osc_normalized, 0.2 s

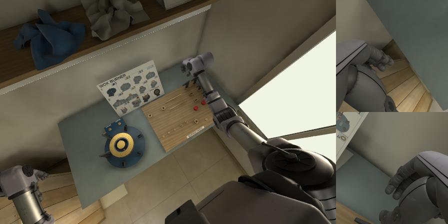R 620 -430 250, 0 0 -100, 100 0 0, 26, tips 15 26 124, 22 68 125, 5 67 125, -11 40 66, -27 38 59. L 410 524 293, -54 22 -81, -84 -14 52, 96, tips 15 12 123, 26 -105 124, 5 -106 125, -16 -106 122, -40 -102 103. Base. Camera 208 -29 943, 31 -19 -93, -53 -85 0

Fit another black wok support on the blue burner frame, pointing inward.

[0.000, 0.000, 0.000, 0.000, 0.000, 0.000, 0.44, 0.000, 0.000, 0.000, 0.000, 0.000, 0.000, 0.000, 0.000, 0.000, 0.000, 0.000, 0.000, 0.000, 0.000, 0.000, 0.000, 0.000, 0.000, 0.000, 0.000, 0.000, -1.00, 0.000, 0.000, 0.000, 0.000, 0.000, 0.000, 0.000, 0.000, 0.000, 0.000, 0.000, 0.000, 0.000, 0.000, 0.000, 0.011, -0.170, -0.001]
